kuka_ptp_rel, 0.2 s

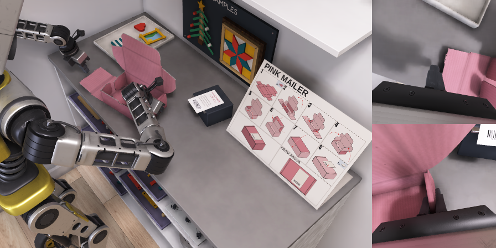R joints 58 34 -81 103 31 -71 66, 511 -97 27, 56 7 -83, 13 -99 0, 9. L joints 60 65 -79 112 61 -68 59, 434 279 33, 27 -3 -96, 13 -99 7, 0. Torso joints 457. Base. Camera -92 -868 1090, 45 46 -77, 71 -70 -1

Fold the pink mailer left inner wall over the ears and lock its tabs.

R: GRIP(0.4)
L: PTP_REL {A1 -0.12, A2 0.00, A3 -0.06, A4 -0.18, A5 -0.07, A6 0.20, A7 -0.10}
L: GRIP(0.3)
